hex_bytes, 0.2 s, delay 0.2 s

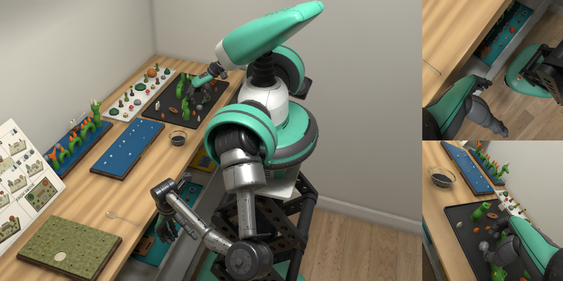R -43 983 1543, -4 100 0, -99 -4 -14, 38, tips 15 20 125, 24 73 126, 6 73 125, -10 41 66, -21 39 60. L -78 1062 846, 54 78 -31, 60 -61 -51, 96, tips 15 12 123, 21 -106 124, 4 -106 125, -13 -107 122, -28 -104 102. Base. Camera 1035, 1 62 79, 100 -1 0

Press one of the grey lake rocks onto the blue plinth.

7F17F58BF8147F37F19BB800800800800800800800800800800800800800800800800800800800800800000800800800800800800800800800800800800800800800800800800
